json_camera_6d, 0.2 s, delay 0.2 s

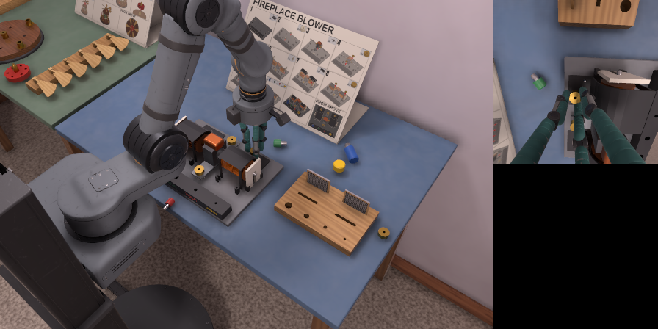R 22 -41 1202, 4 65 76, 12 75 -65, 24. Base. Camera 940, -3 -65 -76
{"arm": {"position": [0.022, -0.041, 1.202], "rotation": [0.993, -0.113, 0.048, 0.117, 0.754, -0.647], "gripper": 0.024}, "base": [0.000, 0.000, 0.000]}

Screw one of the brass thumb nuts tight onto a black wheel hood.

{"arm": {"position": [0.025, -0.039, 1.202], "rotation": [0.993, -0.106, 0.053, 0.115, 0.752, -0.649], "gripper": 0.013}, "base": [0.000, 0.000, 0.000]}
